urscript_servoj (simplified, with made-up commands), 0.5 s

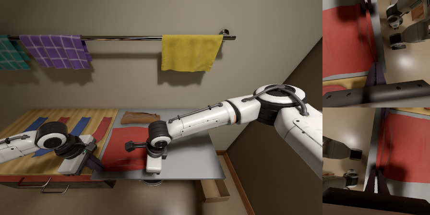R joints 87 11 -108 108 80 -63 9, 333 50 780, 0 17 -99, 100 1 0, 9. L joints 52 74 -73 127 75 -75 -37, 329 272 779, 0 -14 -99, -100 -1 0, 3. Torso joints 323. Base. Head 0 42. Camera 154 0 1298, 74 0 -67, 0 -100 0
right: servoj([1.5187, 0.1863, -1.8886, 1.8772, 1.3938, -1.1046, 0.1520])
right: rq_move(238)
left: servoj([0.9158, 1.2875, -1.2670, 2.2207, 1.3148, -1.3065, -0.6436])
left: rq_move(249)
set_torso([0.323])
set_base([0.000, 0.000, 0.0000])
set_head([0.0016, 0.7331])

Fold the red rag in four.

right: servoj([1.5793, 0.2202, -1.8099, 1.8881, 1.4961, -1.1603, 0.0988])
right: rq_move(241)
left: servoj([0.9984, 1.2883, -1.1951, 2.2240, 1.4328, -1.4176, -0.6545])
left: rq_move(244)
